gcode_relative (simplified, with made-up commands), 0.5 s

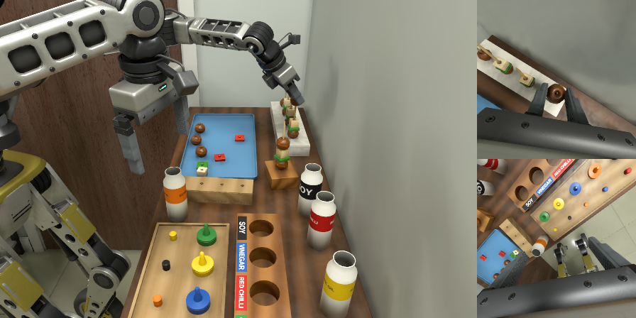R 497 -100 261, 1 9 -100, -24 -97 -9, 110. L 665 393 165, 48 32 -82, 56 -83 0, 31. Base. Camera 743 -558 551, -21 82 -53, 97 25 0

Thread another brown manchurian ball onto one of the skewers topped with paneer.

T2 G91 G1 X0.5 Y-0.8 Z-42.3 A0.0 B0.0 C0.0 S27.8
